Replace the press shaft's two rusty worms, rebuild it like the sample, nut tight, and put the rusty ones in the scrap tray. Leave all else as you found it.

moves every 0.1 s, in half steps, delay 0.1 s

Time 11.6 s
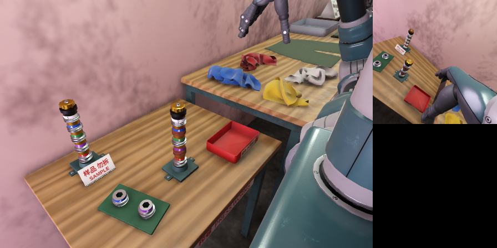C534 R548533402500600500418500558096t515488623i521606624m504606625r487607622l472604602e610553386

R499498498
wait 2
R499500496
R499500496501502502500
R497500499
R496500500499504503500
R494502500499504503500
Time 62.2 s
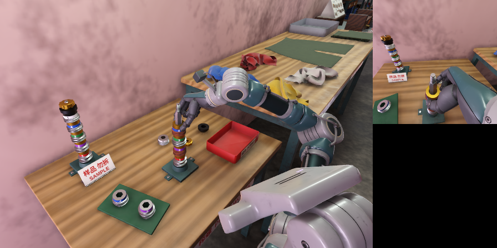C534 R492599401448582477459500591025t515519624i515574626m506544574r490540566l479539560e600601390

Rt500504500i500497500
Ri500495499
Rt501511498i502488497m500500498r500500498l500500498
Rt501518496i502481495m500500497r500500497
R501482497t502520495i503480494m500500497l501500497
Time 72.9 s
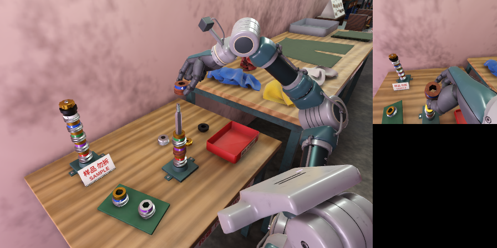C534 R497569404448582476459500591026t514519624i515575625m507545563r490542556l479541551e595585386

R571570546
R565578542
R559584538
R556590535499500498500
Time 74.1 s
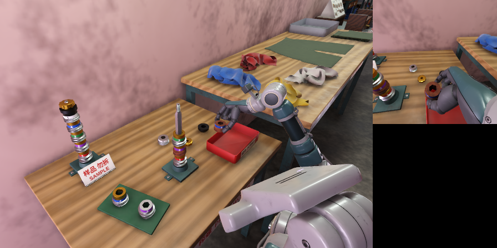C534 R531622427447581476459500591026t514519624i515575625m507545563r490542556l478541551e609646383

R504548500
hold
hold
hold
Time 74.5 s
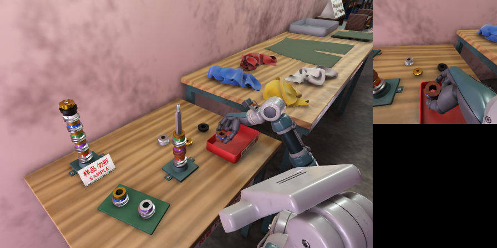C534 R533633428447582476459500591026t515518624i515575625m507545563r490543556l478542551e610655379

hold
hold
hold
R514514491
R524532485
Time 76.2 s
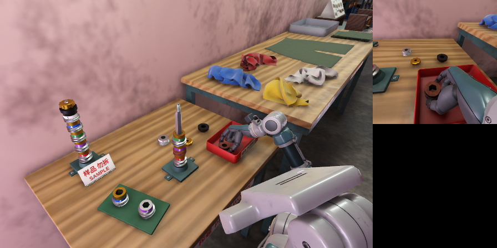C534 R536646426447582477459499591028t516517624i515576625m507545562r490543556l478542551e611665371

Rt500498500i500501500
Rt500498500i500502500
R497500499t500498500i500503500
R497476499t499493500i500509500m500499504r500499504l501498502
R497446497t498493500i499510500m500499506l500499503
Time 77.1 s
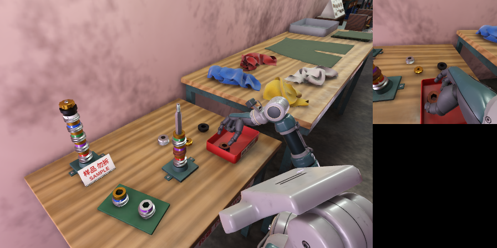C534 R535630425448582476458500591040t515510624i515585625m507544571r490541563l478540556e610656378

R422442446501502502500r500500502
R418452441r500500502
R416458440r500500502l501500501
R414462442
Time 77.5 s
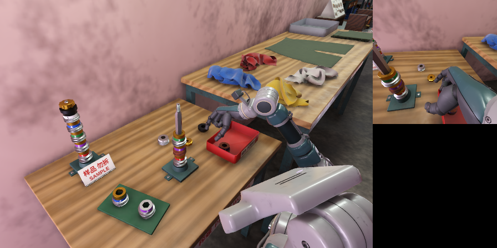C534 R519618415447582477459500591038t515510624i515584625m507544574r490541565l478540558e609642385

R413474445r500499501l500500501
R415486451l500499501
R424498458
R434504467
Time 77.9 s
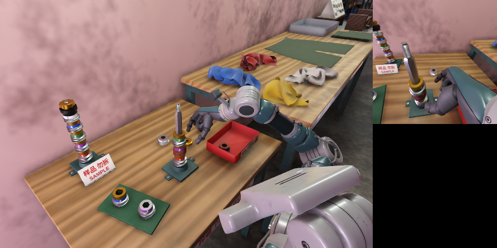C534 R502614405448582476459500591038t515510624i515583625m507544574r490540566l478539559e607623389

R455504476
R473502485
R486500492
R492500495
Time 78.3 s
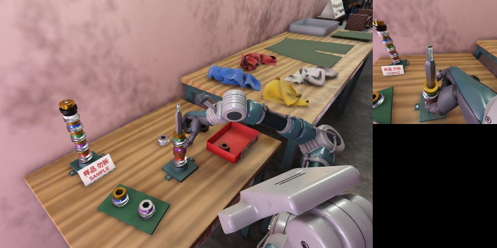C534 R493615401448582476459500591038t515510624i515583625m507544574r490540566l478539559e604612390

R497498497502500499500
hold
R501498497
hold
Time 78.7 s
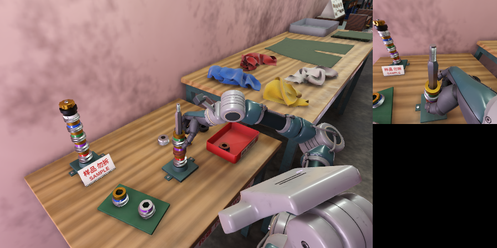C534 R492615401448582476459500591038t515510624i515583625m507544574r490540566l478539559e604611390

hold
Rt500504500i500495500
hold
Rt500504500i500495500
Rt500504500i500495500
Rt500504500i500495500
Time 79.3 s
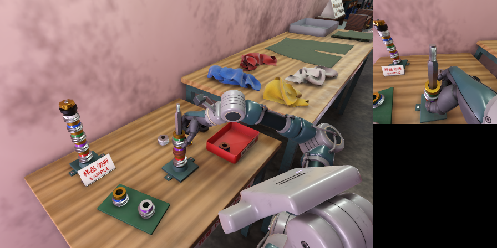C534 R492615401448582476459500591033t515514624i515579625m507544574r490540566l478539559e604611390

Ri501500500
Rt500504500i500501500
Rt500504500
Rt500504500
Ri500495500
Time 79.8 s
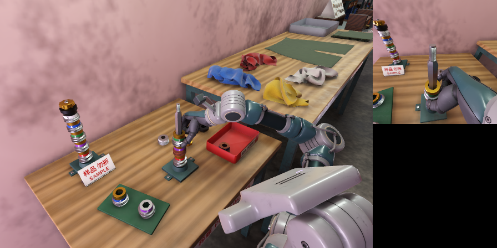C534 R492615401448582476459500591027t515519625i515579625m507544574r490540566l478539559e604611390

Rt501513498i502485498m500500498r500500497l501501498
Rt502523494i503476495m500500497
R499484498t502526493i503475494r500500497l501501497
R501456497t502527492i503474493m500500497r500500497l501500497
R501422497501500502500m500500497r500500497e485464501
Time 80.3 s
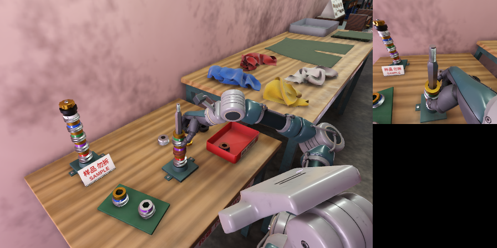C534 R492614401448582476459500591024t515520624i515576625m507544571r490540563l479540557e604610390

R501400497t503526493m500500497r500500497l500500498e484448497
R500394500m500500497r500500497l500500498e481438494
R502390499
R502390499m500500497r500501497l500501498
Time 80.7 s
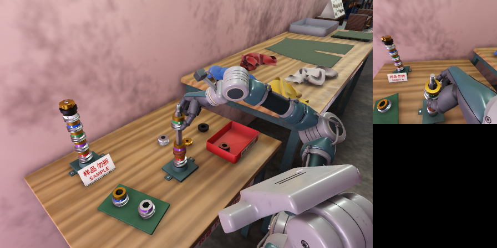C534 R492595401448582476458500591024t514520624i516576625m507544567r490540560l479540554e601600389

R502390499
R501390504m500500497l500501498
R499396509500502500500
R497428531t504526493m500501498r500501499l500501499
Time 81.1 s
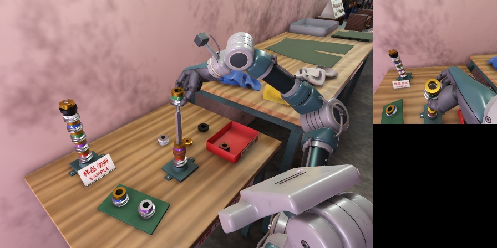C534 R492574401448582476458500591024t514520624i516576625m507544564r490541558l479541552e596586386

R492486563
R489538592
R488562599i502474493r499501499
R489566592e493542526
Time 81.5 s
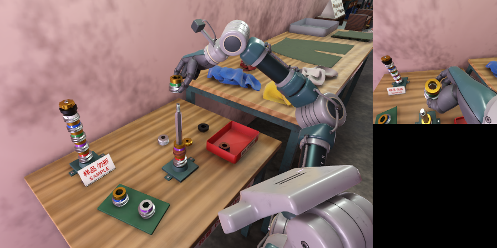C534 R491573415448582476459501591025t515520624i516576625m507545563r490541557l478542551e592582386

R488570583503500501500
R490576581
R492582576502500499500
R492586569
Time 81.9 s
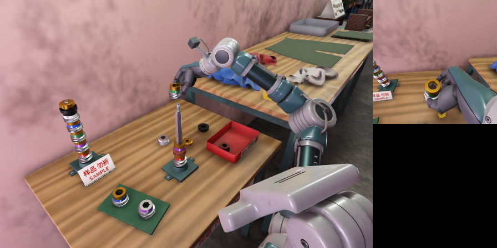C534 R488588433448582476458500591025t515520624i514576625m507545563r490542556l478542551e590589390

R492590563
R493592560
R495594560
R494594558
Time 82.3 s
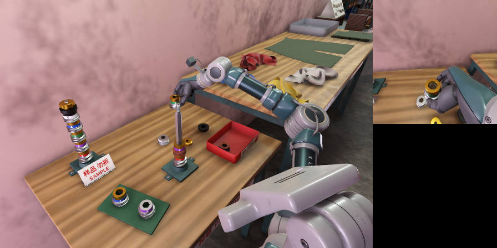C534 R487607446448582476458500591025t515520624i514576625m507545563r490542556l478542551e589595393

R493594556
R494594553
R495594549502500499500
R496590536
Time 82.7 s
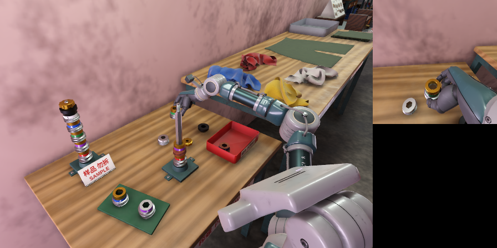C534 R485627458447582476459500591025t515520624i514576625m507545563r490542556l478542551e586599396

R498584518
R500566504
R502544499
R501522497
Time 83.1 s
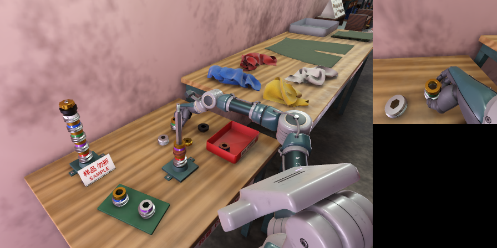C534 R484643463448582476459500591025t515520624i514576625m507545563r490542556l478542551e584604398

hold
hold
hold
hold
hold
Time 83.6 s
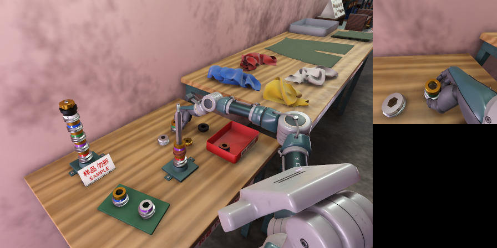C534 R484645463448582476459500591025t515520624i514576625m507545563r490542556l478542551e584605398

R501506497t502514497i502487498
R501512497t500499500i500499500
R501512497i500501500e497496499
Rt500499500i500502500e496492500
R500500496t500499500i500502500
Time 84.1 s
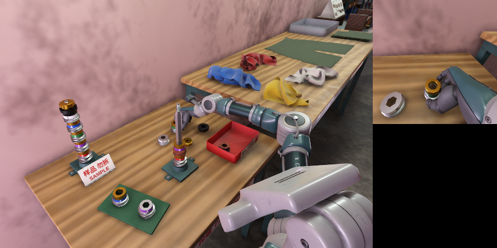C534 R484647463447582476459500591027t515518624i514577625m507545563r490542556l478542551e584605398

R501492497t500498500i500502500
R501462497t500491500i500506500m500499504r500499504l500499501
R504430492t500493500m500499506l501498505
R513414467t500495500i501502500r501497505l500499504
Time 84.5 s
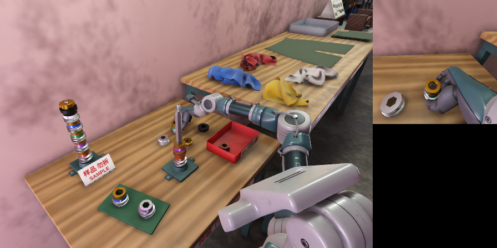C534 R485645463448582476459500591031t515516624i514580625m507545563r490542557l478542551e583603398

R526424437m500500506r500499505l500499503
R536444414m500500506r500500504l500500502
R542460401r500501504
R544470396498500501500r500500502l500500502
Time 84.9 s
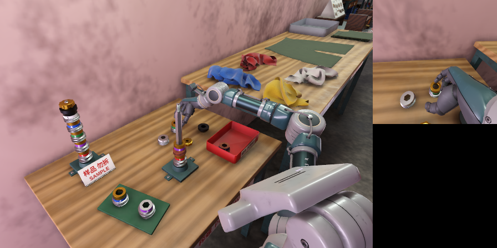C534 R489630453448582477459499591037t515511624i515583625m507544571r490540563l478540556e592602394

R544472394r500500502
R544472394l500500502
R543470392
R543470392l501500501
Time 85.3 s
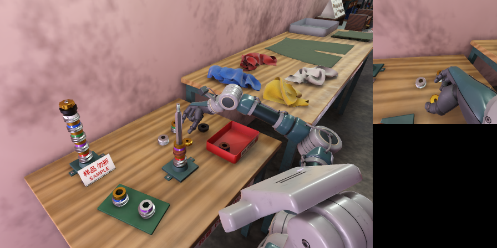C534 R498624432447582477460499591037t515511624i515582625m507544574r490540566l478540558e605616390

R539472394
R514478401497498499500l501499501
R483486410
R453498430
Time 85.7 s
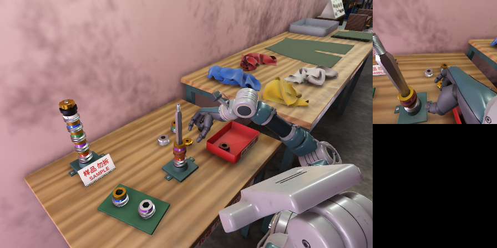C534 R505619412447582478460499592037t515511624i515582625m507544574r490540566l479540559e607628388

R441504451500498500500
R451504471
R468502484
R484500491
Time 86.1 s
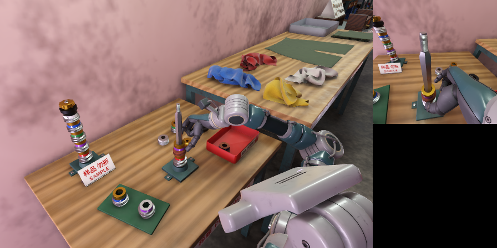C534 R495619402448582477459500591037t515511624i515582625m507544574r490540566l479539560e605616390

R492500495
hold
hold
hold
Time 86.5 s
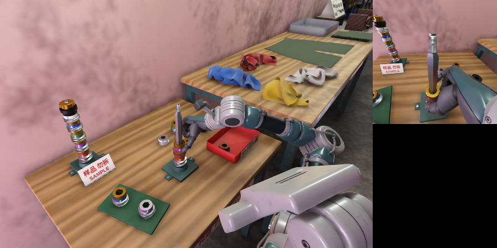C534 R492619401448582476459500591037t515511624i515582625m507544574r490540566l479539560e604614390

Rt500505500i500495500
hold
Ri500495500
Rt500504500i500495500
Rt500504500i500495500
